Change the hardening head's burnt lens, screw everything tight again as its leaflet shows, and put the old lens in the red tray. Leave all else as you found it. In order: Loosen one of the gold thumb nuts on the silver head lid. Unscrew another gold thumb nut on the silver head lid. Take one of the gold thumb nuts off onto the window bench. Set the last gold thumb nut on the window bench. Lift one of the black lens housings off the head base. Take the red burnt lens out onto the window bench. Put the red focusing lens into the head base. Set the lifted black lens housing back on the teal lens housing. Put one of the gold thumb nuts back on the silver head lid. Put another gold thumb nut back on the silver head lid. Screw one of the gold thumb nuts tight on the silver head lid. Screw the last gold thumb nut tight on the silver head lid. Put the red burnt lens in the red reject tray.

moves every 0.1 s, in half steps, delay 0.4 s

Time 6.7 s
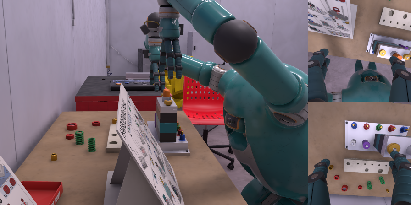C513 R500549552500600499521499402126t500425646i512574647m488574647e503525619 L508526480500600500479500598126t500575645i512426647m488426647e542503424

hold
R500494500 L500494500
R502480501e501484498 L503478500e502482501
R503462500499500502500e506464499 L504462501499500502500e506462502
R503450500e508450499 L503450502e509452505
R502444501e508450496 L502446501e508452509
R500450500e508454496 L500450500e508456506
R500458500e508458499 L500458500e508460503
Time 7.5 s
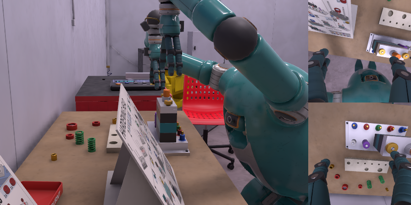C513 R500545552500600499521499402126t500425646i512574647m488574647e503524619 L509523480499600500479500598126t500575645i512426647m488426647e542501425

R498462499e508460499 L498462499e506462502
R497470500e509464502 L497470500e506466499
R497490500e508478503 L496488499501500498500e502480497
R497504500501500498500 L496504499
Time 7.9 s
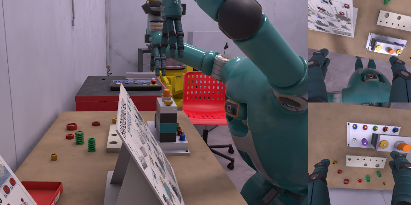C513 R501534552499600499521499402126t500425646i512574647m488574647e505513618 L509511481499600499479501598126t500575645i512426647m488426647e544490426

L496506499
hold
hold
hold
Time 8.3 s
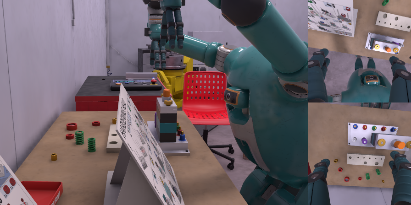C513 R500529552499600499521499402126t500425646i512574647m488574647e507506619 L508507481500600500479500598126t500575645i512426647m488426647e546483426

B500498502
B500492508
B500485516
B501478523
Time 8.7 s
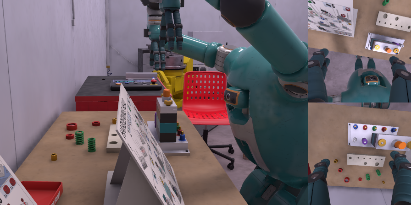C513 R500529552500600499521499402126t500425646i512574647m488574647e507506619 L508507481500600500479500598126t500575645i512426647m488426647e545484426

B501473528
R499500502 L499500502 B502469532
B502468534
B501469533
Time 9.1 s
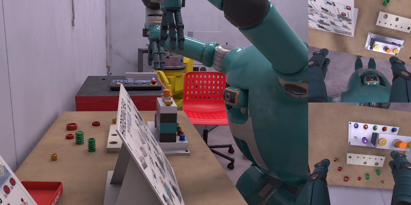C513 R498529552500600500524500403126t500425646i512574647m488574647e504506619 L509507481499600500476500597126t500575645i512426647m488426647e547484428

B501471531
B501475527
B501480521
B501487515
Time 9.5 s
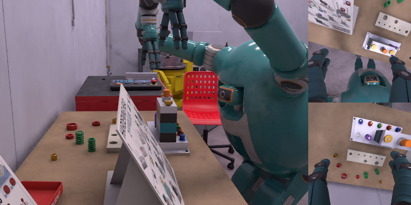C513 R492529555500600499533499406126t500425646i512574647m488574647e492506622 L510507485499600500466500594126t500575645i512426647m488426647e553484435

B500494507
hold
hold
hold
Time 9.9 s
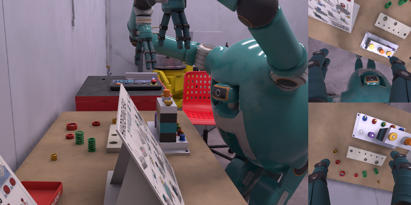C513 R488529556500600499540499409126t500425646i512574647m488574647e482506623 L511507488500600500459500591126t500575645i512426647m488426647e558484442

hold
R504502495500498500500t500502500i500498500m500498500 L499508504t500497500i500503500m500503500
R509504489500494500500t500511500i500489500m500489500e501490496 L500516510500498500500t500489500i500511500m500511500e506496499
R514508483500492500500t500512500i500488500m500488500e504482495 L500522513500496500500t500488500i500512500m500512500e510488500
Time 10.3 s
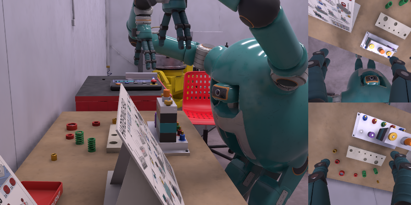C513 R488529556500600499541499409126t500425646i512574647m488574647e480506623 L512507488500600500459500591126t500575645i512426647m488426647e559484443

R518508481500492500500t500510499i500489499m500489499e503480492 L500526516500496500500t500490500i500511500m500511500e513486500
R523510475500488500500t500507499i500490499m500490499e503478487 L498536522500494500500t500492500i500511500m500511500e507492501
R526514470500486500500t500506500i500489500m500489500e502480481 L497546523500492500500t500494500i500511500m500511500e499500502
R530516465500484500500t500506500i500488500m500488500e500482474 L497548526500492500500t500494500i500511500m500511500
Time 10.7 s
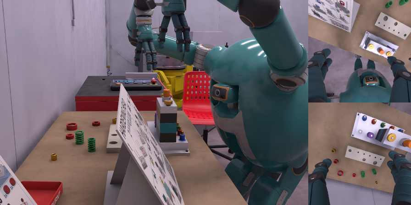C513 R489530554500600499544500410118t500432646i512567647m488567647e480505622 L511510489500600500458500591117t500568646i512433647m488433647e559483443

R533518462500482500500t500506500i500487500m500487500e501480467 L498552529500492500500t500494500i500511500m500511500
R534518461500482500500t500508500i500488500m500488500e502478466 L498554529500492500500t500493500i500511500m500511500
R534516461498482499500t500508500i500488500m500488500e500486462 L498552529501492498500t500492500i500511500m500511500
R531516464498482499500t500509500i500488500m500488500 L499550527503492500500t500492500i500512500m500512500
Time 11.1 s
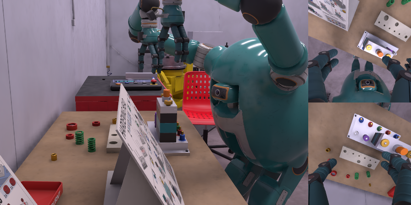C513 R494533549500600500552500414095t500442646i512553647m488553647e481501619 L511518494500600499453501588094t500558646i512447647m488447647e561482443

R526514467500484500500t500509500i500488500m500488500 L498546524502494501500t500491500i500512500m500512500
R522512472500488500500t500509500i500488500m500488500 L498538522500494500500t500491500i500512500m500512500
R517510478498490499500t500509500i500495500m500495500 L499530517500494500500t500491500i500511500m500511500
R515508484498492499500t500512500i500495500m500495500 L499524514t500489500i500506500m500506500
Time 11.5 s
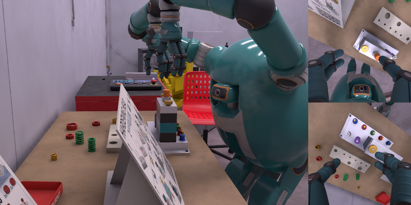C513 R502536540500600500563500422072t500450646i512539647m488539647e481497611 L510530500501600500448501585073t500550646i512460647m488460647e557484444

R512504489500494500500t500512500i500496500m500496500 L498518512500498500500t500488500i500504500m500504500
R505502494t500512500 L501510506t500488500
Rt500509498i500491498m500491498 Lt500491498i500509498m500509498
Rt500503500i500499500m500499500 Lt500496500i500501500m500501500
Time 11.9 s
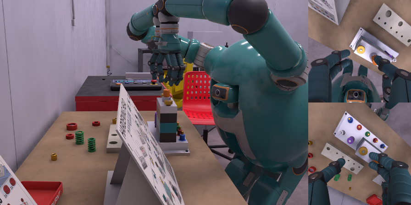C513 R507539534500600500570500429050t500461646i512528647m488528647e480498603 L510538505500600500444500583048t500539646i512473647m488473647e554487445

R500500500t500501500 Lt500498500
R500502500 L500502500
R503512500 L500510500i500498500m500498500
R503522500 L502520501
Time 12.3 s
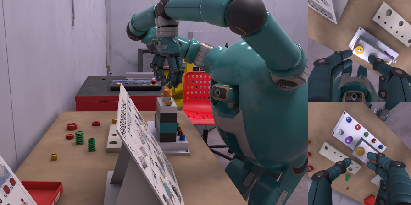C513 R508540533500600500571500430030t500475645i512521646m488521646e480498601 L510540506500600500444501583030t500526645i512479646m488479646e553488446

R502532501 L502536501
R502538501 L502546501
R500538500 L500546500
R500536500 L499538502
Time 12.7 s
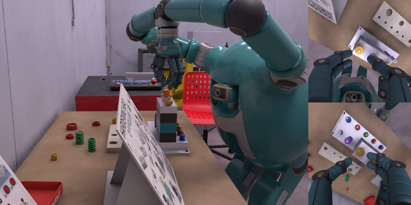C513 R508541533500600500571500430032t500475645i512523647m488523647e480498601 L510541506500600500444500583031t500525646i512476647m488476647e553488445

R500530500e498508503 L499530502
R502524501t500504500i500496500m500496500 L500524500t500495500i500504500m500504500
R502512501i500495500m500495500 Lt500494500i500505500m500505500
R500504500t500505500i500495500m500495500 L500504500t500494500i500505500m500505500
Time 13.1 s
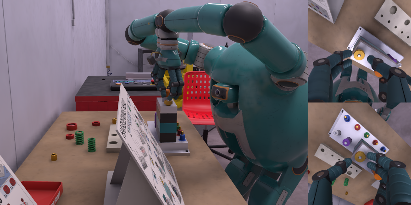C513 R508549533500600500571500430032t500475645i512523647m488523647e479502601 L510551506500600500444501583031t500525646i512476647m488476647e551492444

Rt500504500i500495500m500495500 Lt500496500i500505500m500505500
R498500499500494500500t500504500 L500500500500494500500t500494498i500504499m500504499
R498500499500462500500t500510496i500492497m500492497 L500500500500462500500t500483493i500512496m500512496e505486504
R500500500500428500500t500521490i500484493m500484493 L500500500500428500500t500475487i500518492m500519492
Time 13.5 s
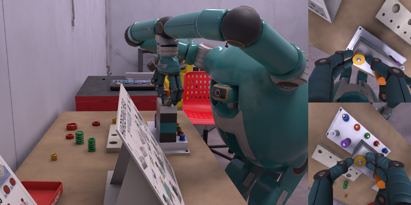C513 R508554533500600500571500430025t500478645i512520647m488520647e478504601 L510555506500600500444501583024t500521646i512479647m488479647e550495444

R500500500500408500500t500524488i500480491m500481492 L500500500500406500500t500480491i500515494m500515494
R500498500500396500500t500522490i500482493m500483493 L501498498500396500500t500485494i500511496m500511496
R500498500500394500500t500522490i500481493m500482493e497518495 L503498500500394500500t500484494i500513496m500513496e510472510
R500498500500392500500 L502498501500392500500t500481492i500514495m500515495
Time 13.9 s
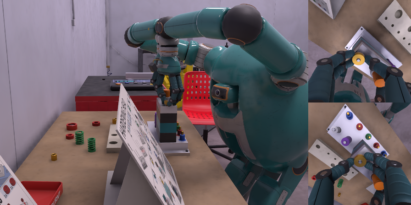C513 R508554533500600500584500446019t500481645i512517646m488517646e478505601 L510555506500600500429500570018t500518645i512482646m488482646e551494444

R500498500500392500500e501500496 L502498501500394500500t500479490i500516494m500516494
R500498500501394498500t500517493i500486495m500486495e502490501 L502500501500394500500t500484493i500512496m500512496
R500498500500402500500t500506498i500495498m500495498 L500500503500400500500t500495498i500504499m500504499
R500500500498420499500t500499500i500501500m500501500 L500500503501420498500t500501500i500499500m500499500
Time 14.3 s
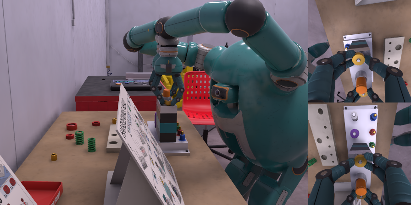C513 R508554533500600500598500521018t500482644i512517646m488516646e477510600 L510555506500600500400500499018t500518645i512483646m488482646e553489445

R499500502500484500500t500498500i500502500m500502500 L499500504501486498500t500502500i500497500m500497500
R499500502500554500500t500498500i500502500m500502500e503484505 L499500502500554500500t500502500i500496500m500496500
R500500500500592500500 L499500502500592500500m500497500
R500500500500604500500 L499500502500604500500e492518494
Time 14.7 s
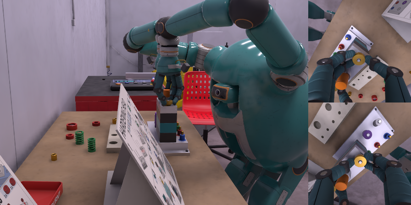C513 R508554533500600500556500583019t500481645i512517646m488517646e477511599 L510555505500600500429500430019t500519645i512483646m488483646e555484447

R500500500500606500500 L500500500500606500500t500501500
R500500503502608501500i500502500m500501500 L500498500502608501500
R502500501502608501500e507472508 L500500500502608501500t500501500
R500500500500606500500t500503501i500497500m500498500 L500502500500606500500t500497500i500504500m500504500
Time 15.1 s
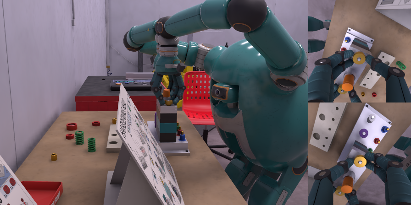C513 R508554533500600500585500553024t500479645i512520647m488520646e477509600 L510555506501600500406501465025t500522645i512479646m488479646e553486446

R500498500500600500500t500506499i500494499m500495499 L502500501500600500500t500496499i500502500m500502500e492518497
R502500501500586500500t500516494i500486496m500487496 L502500501500586500500t500486495i500510497m500510497
R500500500500550500500t500519491i500485494m500485494 L500500500502550501500t500497499i500502499m500502499
R500500500500518500500t500512495i500491497m500491497 L500500500500518500500t500490497i500508498m500508498
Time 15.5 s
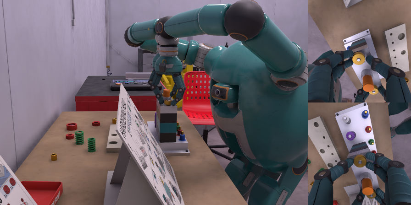C513 R508554533500600500597500474025t500479645i512521647m488520646e478505601 L510555506500600500410500544026t500522646i512478646m488479646e552491444

Rt500512496i500490497m500491497 Lt500483493i500514495m500514495
Ri500491497 Lt500480491i500516494m500515494
R500498500500492500500 L498500499500492500500t500482492i500514495m500514495
R500498500500462500500 L498500499500462500500t500484493i500513496m500512496
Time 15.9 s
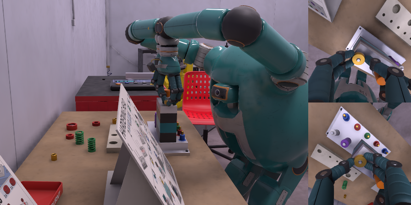C513 R508554533500600500572500430018t500482645i512517646m488517646e479501602 L510555506500600500443500582020t500519645i512481646m488481646e550495444

R500500500500428500500t500511496i500492497m500492498e497510498 L500498500500428500500t500484494i500512496e506482505
R500500500500408500500t500510496m500493498 L500498500500406500500t500487495i500510497m500510497
R500498500500398500500i500492498 L500500500500398500500t500490497i500507498m500508498
R500500500500392500500t500509497i500493498e495520493 L500500500500394500500t500491497m500507498e509474507
